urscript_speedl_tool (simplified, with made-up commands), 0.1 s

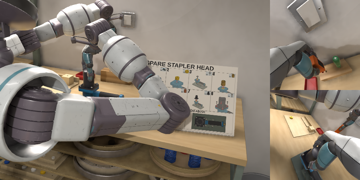R -192 421 1240, 0 100 -1, -28 1 96, 63, tips 21 16 153, 33 100 155, 9 100 154. L -123 372 1651, 1 100 -1, -12 -1 -99, 35, tips 21 -29 153, 33 -84 154, 9 -86 154. Base. Camera 594, 2 37 93, 100 -6 0

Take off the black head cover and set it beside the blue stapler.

right: speedl(in_tool([0.004, 0.000, 0.002, 0.00, 0.00, 0.00]), a=5)
right: rq_move(119)
right: set_thumb([0.000, 0.000, 0.000])
right: set_index([0.000, 0.000, 0.000])
right: set_middle([0.000, 0.000, 0.000])
left: speedl(in_tool([0.000, -0.001, 0.096, 0.00, 0.00, 0.00]), a=5)
left: rq_move(212)
left: set_thumb([0.000, 0.000, 0.000])
left: set_index([0.000, 0.000, 0.000])
left: set_middle([0.000, 0.000, 0.000])
set_base([0.000, 0.000, 0.00])
